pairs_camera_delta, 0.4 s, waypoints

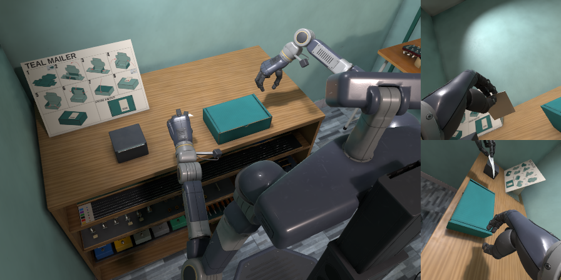R 238 -219 1367, -1 66 75, -99 11 -11, 33, tips 15 23 124, 24 71 125, 6 71 125, -10 40 66, -21 39 59. L -97 -83 1193, -13 -40 91, 17 89 42, 0, tips 16 -41 123, 25 -50 124, 5 -50 125, -10 -43 56, -22 -42 51. Base. Camera 1839, 1 -66 -75

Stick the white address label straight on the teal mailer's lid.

R: position x=+0 y=+0 z=+0 grip=-1 thumb thumb_x=+0 thumb_y=+0 thumb_z=+0 index index_x=+0 index_y=+0 index_z=+0 middle middle_x=+0 middle_y=-1 middle_z=+0 ring ring_x=+0 ring_y=+0 ring_z=+0 little little_x=+1 little_y=+0 little_z=+0 | L: position x=+87 y=-30 z=+30 rotation rx=-2.6 ry=+1.1 rz=-0.7 thumb thumb_x=+1 thumb_y=-20 thumb_z=-9 index index_x=-5 index_y=+10 index_z=-5 middle middle_x=+0 middle_y=+12 middle_z=-7 ring ring_x=+0 ring_y=+1 ring_z=+0 little little_x=+1 little_y=+2 little_z=+2 | base forward=+0 left=-1 turn_left=+0.0
